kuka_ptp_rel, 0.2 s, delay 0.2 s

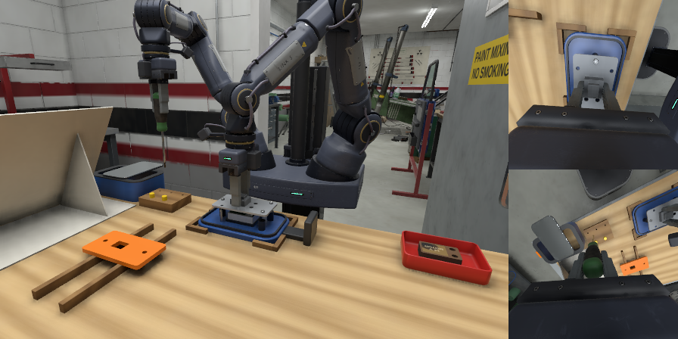R joints 71 10 86 99 -29 86 -142, 378 -269 1142, 1 0 -100, 33 94 0, 29. L joints -40 44 -11 98 -13 51 -50, 428 -8 950, 0 0 -100, -100 0 0, 33. Torso joints 540. Base. Camera 982 274 1198, -88 -39 -28, -41 91 1

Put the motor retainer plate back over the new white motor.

R: PTP_REL {A1 0.05, A2 -0.03, A3 0.04, A4 0.01, A5 0.02, A6 -0.01, A7 -0.02}
R: GRIP(0.0)
L: PTP_REL {A1 0.06, A2 0.27, A3 0.02, A4 -0.11, A5 0.00, A6 -0.16, A7 0.02}
L: GRIP(0.3)
